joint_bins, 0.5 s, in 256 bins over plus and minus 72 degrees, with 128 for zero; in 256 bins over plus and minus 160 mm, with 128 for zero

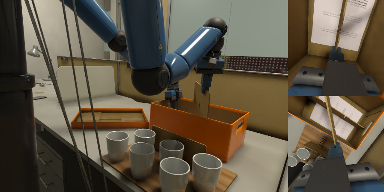R joints 7 6 119 9 -113 -42, 479 -229 272, 21 13 -97, 64 -77 4, 2. L joints -21 41 32 12 -69 -73, 605 -27 100, 0 -21 -98, -100 0 0, 2. Torso joints 781. Base. Camera -203 -524 387, 73 65 -21, 68 -74 5

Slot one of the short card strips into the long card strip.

118 142 109 115 132 187 0 128 128 129 128 128 128 0 128 128 128 128
